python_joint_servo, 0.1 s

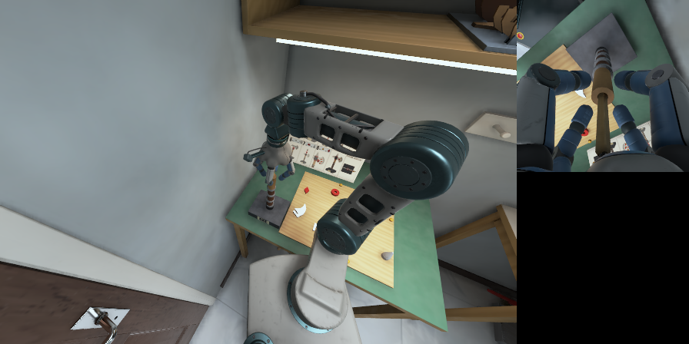R joints 27 -68 -9 115 0 74 58, 419 109 275, 1 1 -100, 95 -30 0, 46, tips 0 -32 157, 32 0 158, 0 32 157, -32 0 157. Torso joints 583. Base. Camera 17 163 771, 64 0 -77, 0 -100 0
arm.servo_j([0.468, -1.183, -0.166, 2.010, -0.003, 1.289, 1.020])
arm.gripper.move(0.046)
arm.move_thumb(0.000, -0.032, 0.157)
arm.move_index(0.032, 0.000, 0.158)
arm.move_middle(0.000, 0.032, 0.157)
arm.move_ring(-0.032, 0.000, 0.157)
torso.move(0.583)
base.move(0.000, 0.000, 0.000)

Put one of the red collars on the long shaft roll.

arm.servo_j([0.446, -1.154, -0.188, 1.907, -0.007, 1.415, 1.017])
arm.move_thumb(0.000, -0.033, 0.157)
arm.move_middle(0.000, 0.033, 0.157)
